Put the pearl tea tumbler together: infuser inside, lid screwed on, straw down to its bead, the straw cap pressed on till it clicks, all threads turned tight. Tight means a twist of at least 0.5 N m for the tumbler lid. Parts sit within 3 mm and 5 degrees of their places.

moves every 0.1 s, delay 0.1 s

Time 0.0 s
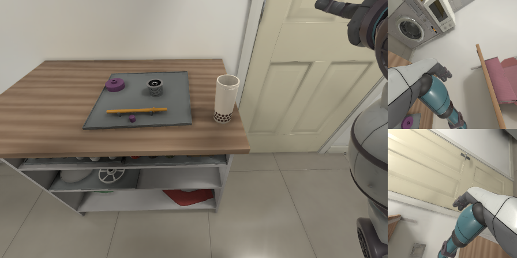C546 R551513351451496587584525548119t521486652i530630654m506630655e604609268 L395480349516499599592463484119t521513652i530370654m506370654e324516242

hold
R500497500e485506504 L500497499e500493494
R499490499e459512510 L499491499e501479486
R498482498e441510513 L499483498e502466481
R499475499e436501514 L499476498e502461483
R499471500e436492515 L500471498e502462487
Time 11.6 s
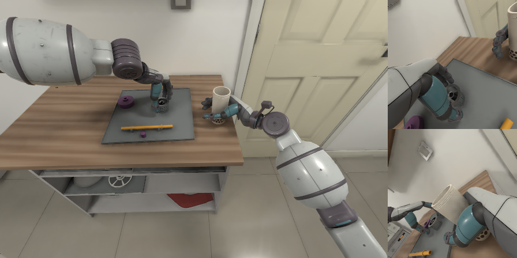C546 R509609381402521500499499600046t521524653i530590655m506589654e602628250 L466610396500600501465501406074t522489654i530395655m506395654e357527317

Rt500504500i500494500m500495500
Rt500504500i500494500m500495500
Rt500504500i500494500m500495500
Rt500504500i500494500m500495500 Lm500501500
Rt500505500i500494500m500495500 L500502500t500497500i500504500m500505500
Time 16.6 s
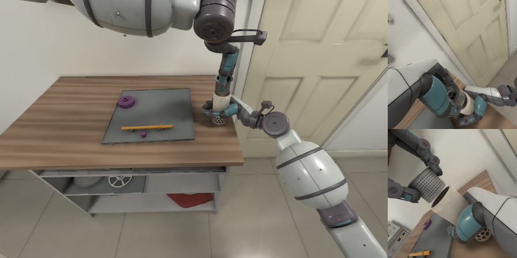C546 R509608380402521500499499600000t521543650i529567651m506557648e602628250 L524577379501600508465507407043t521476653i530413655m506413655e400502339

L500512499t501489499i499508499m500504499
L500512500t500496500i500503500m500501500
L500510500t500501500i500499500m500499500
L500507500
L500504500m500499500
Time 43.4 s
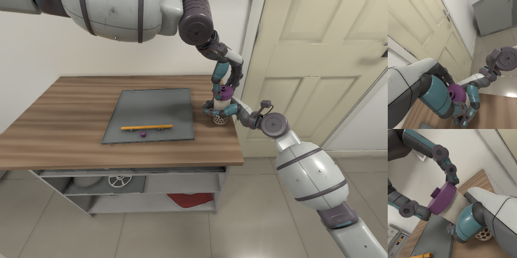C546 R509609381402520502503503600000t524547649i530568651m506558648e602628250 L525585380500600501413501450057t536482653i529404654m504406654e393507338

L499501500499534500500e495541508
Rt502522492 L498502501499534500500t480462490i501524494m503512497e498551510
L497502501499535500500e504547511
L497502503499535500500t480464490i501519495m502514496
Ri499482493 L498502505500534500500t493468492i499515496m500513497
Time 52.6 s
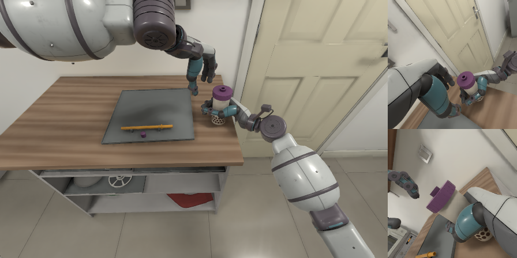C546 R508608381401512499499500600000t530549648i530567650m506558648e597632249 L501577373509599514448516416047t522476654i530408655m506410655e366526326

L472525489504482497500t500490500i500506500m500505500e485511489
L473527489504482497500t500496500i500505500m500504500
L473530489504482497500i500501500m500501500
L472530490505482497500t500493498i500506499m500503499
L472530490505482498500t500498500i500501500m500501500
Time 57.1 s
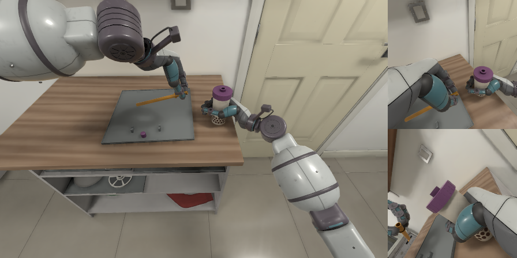C546 R508609381401513499499500600000t530549648i530567650m506558648e597632249 L491576369541591494491497400005t521456652i529431655m505429654e355533315

L521469507495506481500
L521470507495506481500
L521471507495506482500
L521471507495506482500
L522471508494506481500
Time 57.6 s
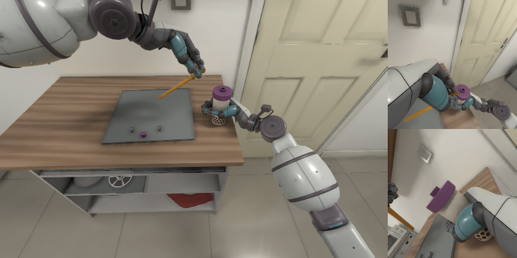C546 R508609381401513499499500600000t530549648i530567650m506558648e597632249 L503559372566573480479493403005t521456652i529431655m505429654e355533315

L522471508494506481500
L522471507495506482500e506501507
L522472506495506482500e509503509
L522472506495506482500e510505510
L520477508494506481500
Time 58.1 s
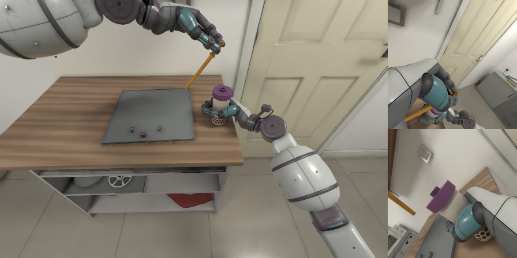C546 R508608381401513499499500600000t530549648i530567650m506558648e597631249 L515542374582547466465493407005t521456652i529431655m505429654e359534320

L517481509495506481500
Rt503522491i499486495 L512490510494505482500
L508495511494506482500
L504501512494506482500e511540507
L501506513495505483500e510542504
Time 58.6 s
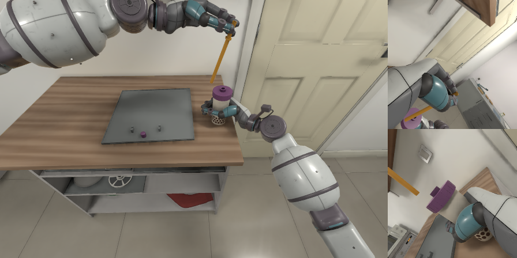C546 R508609381401513499499500600000t530549648i530568650m506558648e597631249 L522535379587516453453497412005t521456652i529431655m505429654e364548325

L501506510496504486500e510539503
L500505506497503490500e508532501
Le505520500
hold
L500501500500500499500
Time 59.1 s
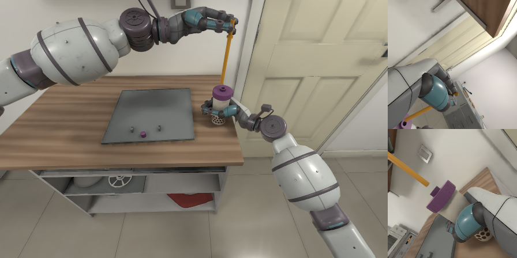C546 R508608381401513499499500600000t530549648i530568650m506558648e597631249 L521536382586501450450500414005t521456652i529431655m505429654e368560325

hold
hold
L501501500499500500500
L501503500498500499500
L501505500497500499500e502510499
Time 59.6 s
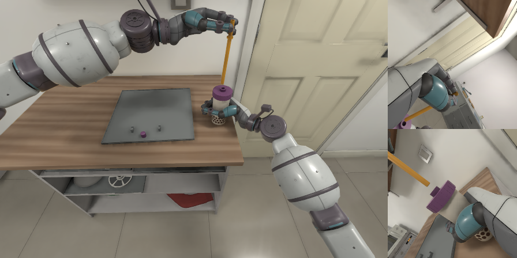C546 R508608381401513499499500600000t530549648i530568650m506558648e597631249 L522536382586500450450500414005t521456652i529431655m505429654e368562325

L500507501497500499500e503513499
L500506501498500499500e502511499
L500504501498500499500e502509499
hold
L500501500
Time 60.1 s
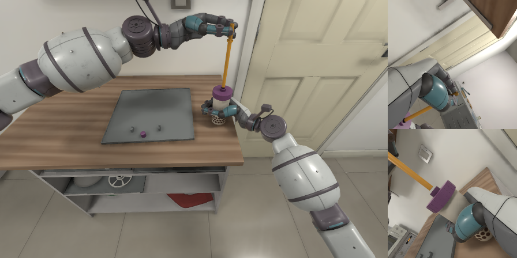C546 R508608381401513499499500600000t530549648i530568650m506558648e597631249 L522538382586496450450497414005t521456652i529431655m505429654e369567325

hold
hold
L500502501
L500503501
L500505501
L500505500e502508499
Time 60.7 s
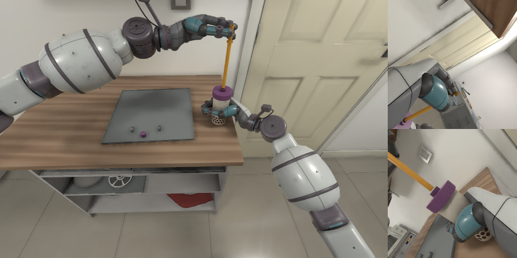C546 R508608381401513499499500600000t530549648i530568650m506558648e597631249 L522539382586496450450497414005t521456652i529431655m505429654e369567324

L500506500e502511498
Rt502521492 L500505500e503510499
hold
hold
hold
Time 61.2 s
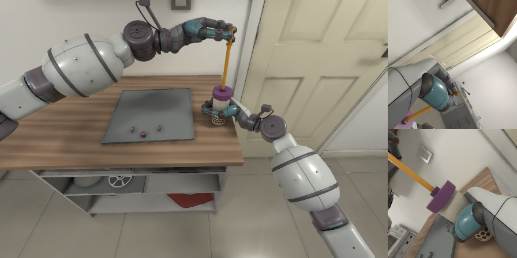C546 R508608381401512499499500600000t529549648i530568650m506558648e597632249 L522541382586496450450497414005t521456652i529431655m506429654e370571324

L500507501
L500513501
L500522500
L500529500
L500534501
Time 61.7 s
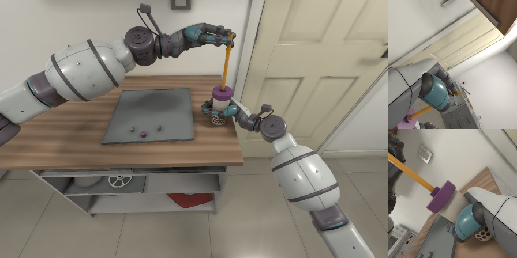C546 R508608381401512499499500600000t529549648i530568650m506558648e597632250 L521546382586496450450497414005t522456652i530431655m506430654e370573323

L500535501
L501536500e502517494
L501535500t500481494m501506497
L501536500
L500535500
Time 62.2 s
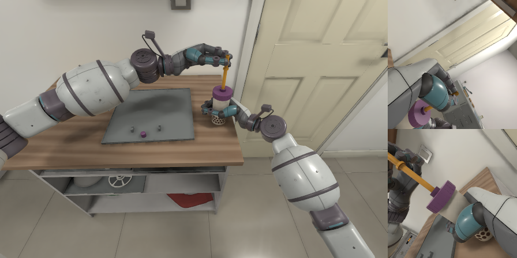C546 R508608381401512499499500600000t529549648i530568650m506558648e597632250 L522563382586496450450497414005t522456653i530431655m506430654e371584319

L500531500e506525491
L500527500
L501522500
L501516501
L501515500
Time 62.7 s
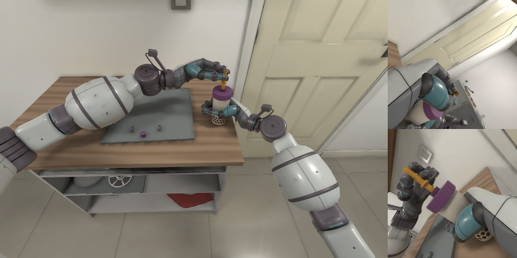C546 R508608381401512499499500600000t529549648i530568650m506558648e597631250 L522573382586496450450497414005t522456653i530431655m506429654e373593316

L500514500
L500513500
L500512501
hold
hold
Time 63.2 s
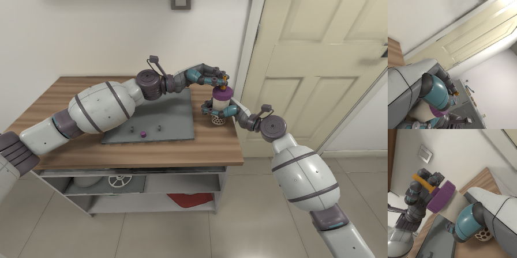C546 R508608381401512499499500600000t529549648i530568650m506558648e597632250 L521577382586496450450497414005t522456653i530431655m506429654e374595315

hold
L500502500t499491497i500507498m500503499
L500500500t499500500i500501500m500501500
L500499500t500501500i500499500m500499500
hold
Lt501500500i500499500m500499500
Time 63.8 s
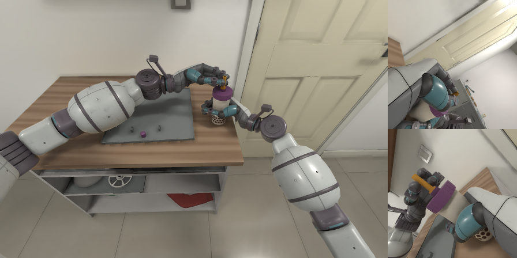C546 R508608380401512499499500600000t529549648i530568650m506558648e597631249 L521576382586496450450497414009t522458653i530429655m506427654e373595315

Lt501501500i500499500m500499500
L496499503t501505500i500495500m500495500
L490497506t500510500i500488499m500490500
L480493510502500501500t499510500i500488499m500489500
L474489511504501502500t499506500m500493500e488488497
L473484505508503505500i500497500e485480499
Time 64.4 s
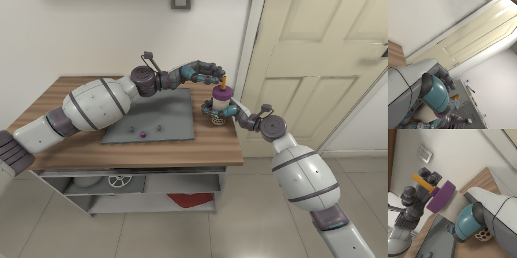C546 R508608381401513499499500600000t529549648i530568650m506558648e597631249 L514574385586499450450499414031t522468653i530416654m506416654e370592314

L476482497512505508500e484474501
L479482492515505509500e484473501
L481483490516505510500
L481486490516506510500
L481490490516506510500
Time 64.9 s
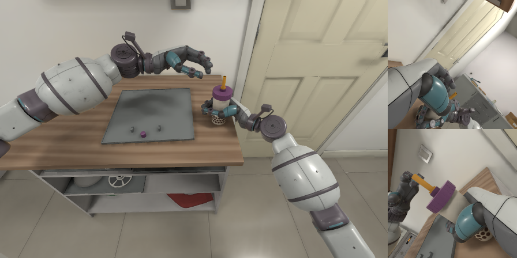C546 R508608381401512499499500600000t529549648i530568650m506558648e597631249 L503566381580526446442511420032t522468653i530416654m506416654e362579314

L481497490516506510500
L481502490516505510500
L481507490515505510500
L481510489515505510500
L481514489515506510500
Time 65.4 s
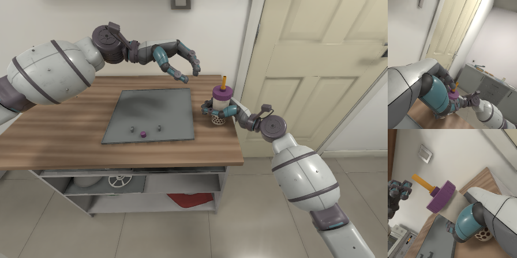C546 R508608381401512499499500600000t529549648i530568650m506558648e597631249 L493568377569552450433521429032t522468653i530416654m506416654e357573311

L481515489516506511500
L481516489516506511500e487485490
L482515488516506510500e485483488
L482515488515505510500
L482515488515505510500
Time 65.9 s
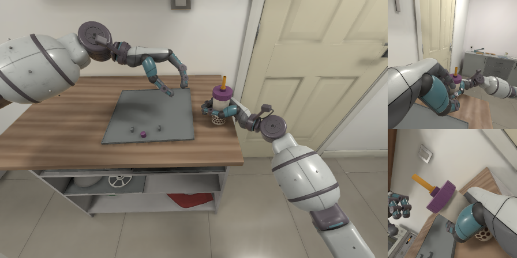C546 R508608381401512499499500600000t529549648i530568650m506558648e597631249 L482578370552578464421526444032t522468653i530416654m506416654e348564304

L481516488516505510500
L481516488516505510500
L481516488515505510500
L482517488515506511500
L482517488515506511500
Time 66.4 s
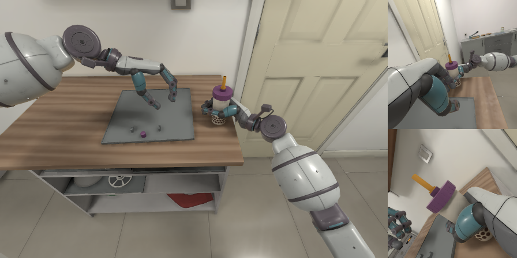C546 R508608381401512499499500600000t529549648i530568650m506558648e597631249 L471587365534593485412525459032t522468653i530416654m506416654e341555296

L482517487516505510500
L481517487516505510500
L481517487515505510500
L482518487515505510500
L482518487515505510500
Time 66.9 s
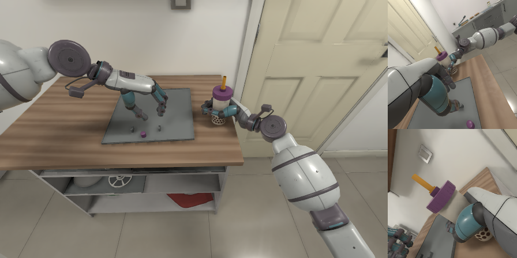C546 R508608381401512499499500600000t529549648i530568650m506558648e597631249 L462596360518598508406519472032t522468653i530416654m506416654e335546288

L481518487515505510500
L482517488514505510500
L486514491511504508500
L491509494508503505500
hold
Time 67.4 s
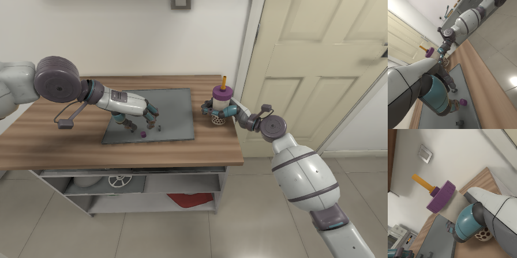C546 R508608381401512499499500600000t529549648i530568650m506558648e597631249 L453604355504595531402509483032t522468653i530416654m506416654e331534279

hold
hold
L500500500
hold
L500502501498500501500
L500504503495500501500
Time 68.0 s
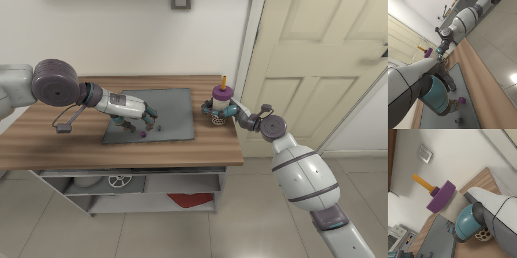C546 R508608381401512499499500600000t529549648i530568650m506558648e597631249 L452604355503595532402508484032t522468653i530416654m506416654e330533278

L500507505490500501500
L500510506486500501500
L501512507483500501500
L501512507483500501500
L501513505487500501500
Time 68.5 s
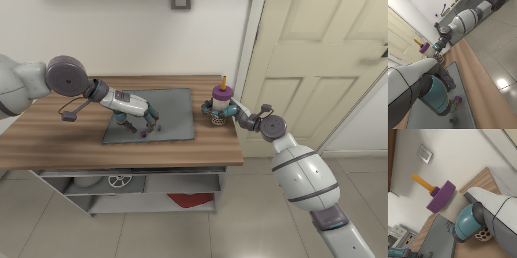C546 R508608381401512499499500600000t529549648i530568650m506558648e597631249 L452609356501599511401503483032t522468653i530416654m506416654e334546286

L501513503492500501500t500498500i500501500m500502500
L500512501t500495500i500504500m500505500
L500510501t500495500
L500506500500500500500t500496500i500504500m499505500
Lt500496500i500504500m499505500
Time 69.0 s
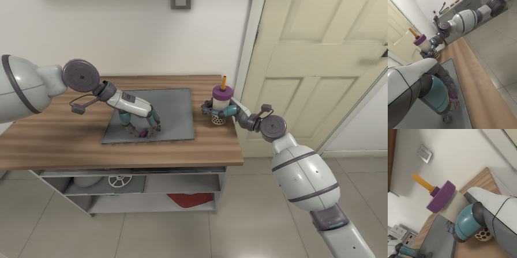C546 R508608381401513499499500600000t529549648i530568650m506558648e597631249 L453615357500600501401500483024t522464653i530419654m506420654e336551289

Li500504500m500505500
Lt499496500i500504500m500505500
Lt499496500i500504500m500505500
Lt500496500i500504500m500505500
Lt500501500i500504500m500501500
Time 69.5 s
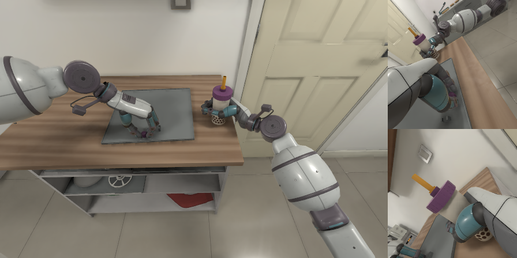C546 R508608381401512499499500600000t529549648i530568650m506558648e597631249 L453615357500600501401500483013t521459653i530425654m505427655e336550289

Li500504500
Li500504500
Li500505500
Lt500498500i500501500m500501500
L500495501t501491498i500503499m500503499
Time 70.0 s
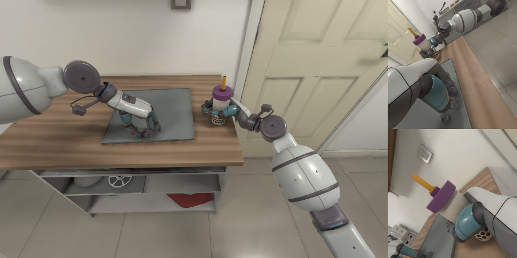C546 R508608381401512499499500600000t529549648i530568650m506558648e597631249 L453615357500600501401501483012t521461653i530431655m506428655e336550289

L500489501t501487496i500505497m500504498
L501477500i500506497m501504498
L505468501t501488496i500507497m501505497
L516462505t501486496i499508497m501507497
L528463509e518520527
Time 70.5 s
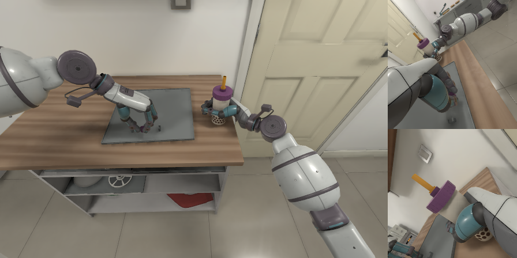C546 R508608381401512499499500600000t529549648i530568650m506558648e597631250 L454604357500600501401501483007t522457652i530432654m506428654e337551291

L537465513t501484495i499509497
L541467514t501487496i500507497
L543469513t501486495i500508497
L543469513t500487496i500507497
Rt504522491 L542469514
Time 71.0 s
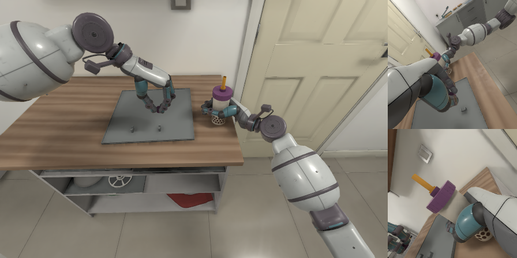C546 R508609381401512499499500600000t529549648i530568650m506558648e597632249 L474587363500600501401501483006t522456652i530433653m506428655e355564312

L542469514i499506498e544505541
L542468513
L542469513
L543472514
L545476514
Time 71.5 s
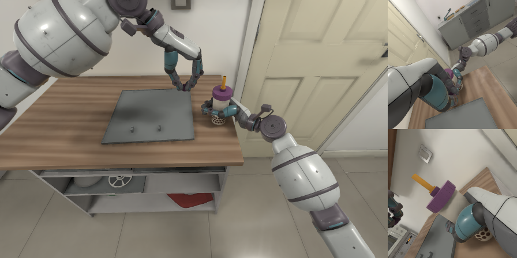C546 R508608381401513499499500600000t530549648i530568650m506558648e597631249 L495570370500600500401500483006t522457652i530433653m506428655e378565332

L546484515
L546492515t501485495i500508497m500508496
L542499514t501482494i500509496m501509496
L537501512t501480493i499511496m501510495e532497514
L526503508i499510496
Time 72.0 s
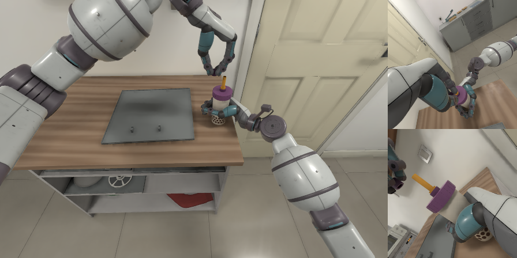C546 R508608381401513499499500600000t530549648i530568650m506558648e597631249 L518564377500600500401500483005t522456652i530434653m506428655e401564343

L516501505m501511495
L507501502
Lt500486496i499506498m501509496
Lt500487496i499505498
hold
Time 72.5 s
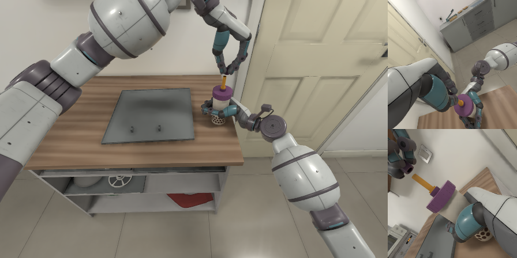C546 R508608381401513499499500600000t530549648i530568650m506558648e597631249 L525564379500600501401500483005t522456653i530434653m506428655e405564345

hold
L499502501
L498503500501500501500
L498504500502500502500
L498504499502500503500
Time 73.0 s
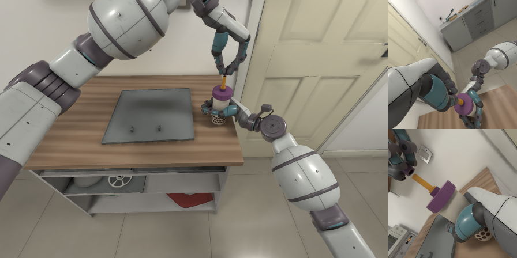C546 R508608381401513499499500600000t530549648i530568650m506558648e597631249 L524565379499600502401500483005t522456653i530433653m506428655e404564345

L499506500
L499507500501500501500
Rt503521492 L500508500
L500509500
L500509501
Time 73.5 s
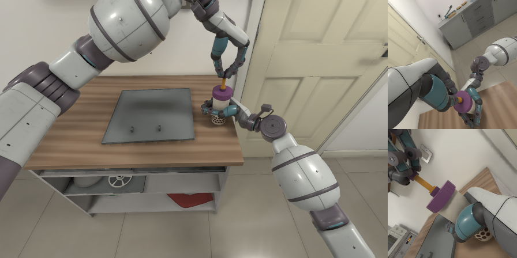C546 R508608381401513499499500600000t530549648i530568650m506558648e597631249 L523569379497600504401498483005t522456653i530433653m506428655e404565344

L500507501
L500505501t500485495i500506498
Lt500483494i500508497m500510495
Lt500481493i500509497m500511495
Lt500480493
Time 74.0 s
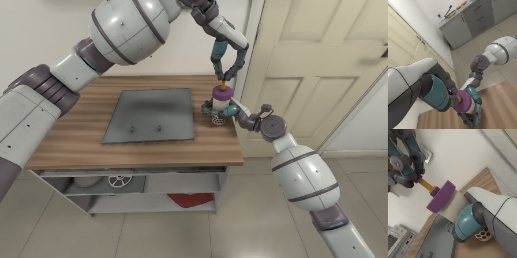C546 R508608381401512499499500600000t530549648i530568650m506558648e597631250 L523570379497600504401498483004t522456652i530434653m505428654e403566344

Lt500485495i499506497m501508496
L500501500t500495499i499502499m501503499
L500500500t500501500i500499500m501500500
L500499500i500499500m500499500
Lt500501500i500499500
Li500499500m500499500
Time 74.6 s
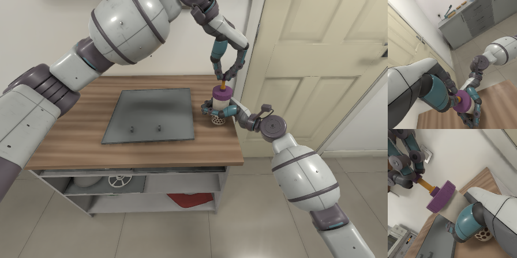C546 R508608380401512499499500600000t530549648i530568650m506558648e597631249 L523570379497600504401498483008t522458653i530433653m505426655e403565344

Lt500503500i500497500m500497500
L500496501499500499500t500506500i500491501m501494500
L499492502498500498500t500499500i500495501m501501499
L498489503498500498500t500499500m501501499
L498490503498500498500t501485497i499508498m500507498
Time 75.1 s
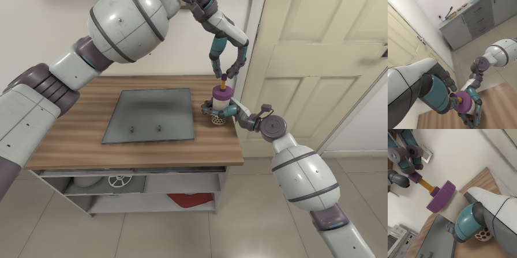C546 R508608380401513499499500600000t530549648i530568650m506558648e597631249 L523567379499600502401500483014t522460653i530426654m506424654e403565344

L499494502t500499500i499500500m500501500
L500499501499500499500t499498501i500501501m500503501
L500504500t500497499i500502500m500501500
L500507500t502479493i500514495m500507497
L500510501t500500501i500499500m500501500
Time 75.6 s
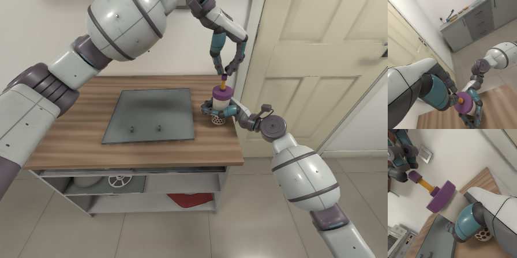C546 R508608381401513499499500600000t530549648i530568650m506558648e597631249 L523567380501600500401501483000t522449651i530433653m506429653e403565344

L500511501t500497500i500502500m500502500
L500514500t500497499i500504499
L500518501t501495498i500507498m500503499
L500521501t501495498i500507498
L500523502
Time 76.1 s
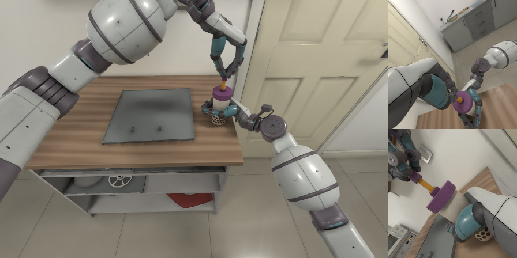C546 R508608381401512498498500600000t529549648i530568650m506558648e597632250 L523568380502600501401502483000t522447650i530432654m505430654e403567344

L500524502t500497499i499505498
L501523502t500498500m501502499
L501519502t500501501i499501499m501500500
R500501501500501500500 L500513502t500508503i500496501m500497501
L500504502t499513503i500492501m500495501
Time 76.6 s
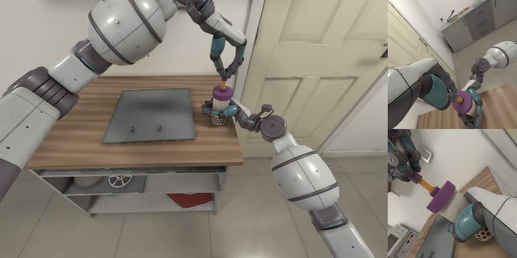C546 R508608381401512498498500600000t529549648i530568650m506558648e597632250 L523568380502600501401502483000t522447650i530431653m506429654e403567344

L501494502t499514503i500492501m500495500e501492502
L500490502t500515504i500493501m500496500
L500487501t500507502i500498500
L500492500t500501500
Li500501500
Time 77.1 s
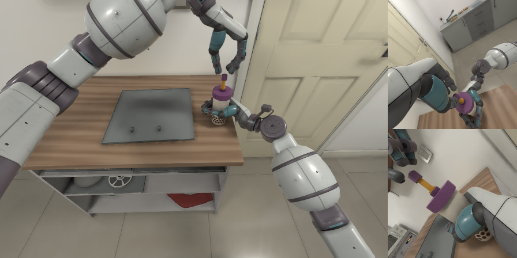C546 R508608380401513499499499600000t530549648i530568650m506558648e597632249 L523564380501600500401501483019t521462654i530423654m506423654e403563344

hold
Lt500499500
Rt502516494i499489496 L500500500t500502500i500497500m500498500
Rt500506498i500496499 L500495500t500506500i500494500m500494500
Rt500499500i500501500 L497491501501500500500t500509500i500491500m500491500
